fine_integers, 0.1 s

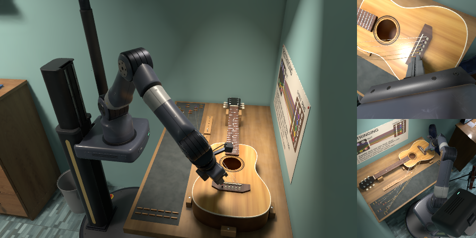R 554 -288 125, 35 31 -89, 67 -74 0, 1. Base. Camera 569 -975 816, -18 82 -54, 98 19 -4
55379,-28816,12504,-27011,-10383,-6671,52,0,0,0

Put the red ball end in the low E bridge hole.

55365,-28806,12334,-27010,-10381,-6670,0,-1,3,2
